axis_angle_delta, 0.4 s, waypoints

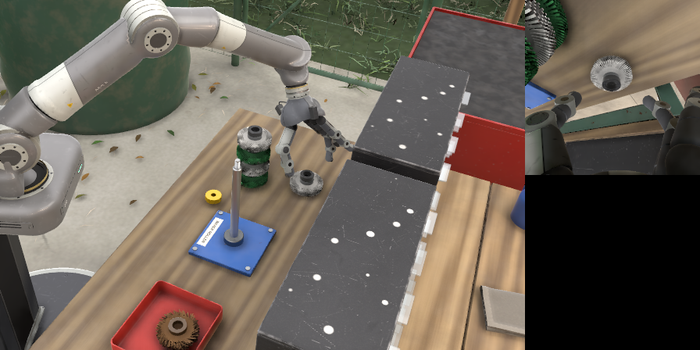R 738 204 83, 25 -38 -89, 83 56 0, 108, tips 0 -67 176, 30 125 157, 0 65 178, -30 119 162. Camera 562 -985 1012, 4 77 -64, 100 1 7

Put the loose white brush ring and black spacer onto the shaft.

position: 0.0 0.1 -5.8; rotation: 0.05 -0.02 -1.00 1.8; gripper: 10.8; thumb: 0.0 -0.1 0.0; index: 0.0 -0.1 0.1; middle: 0.0 0.0 0.0; ring: 0.0 0.6 -0.6
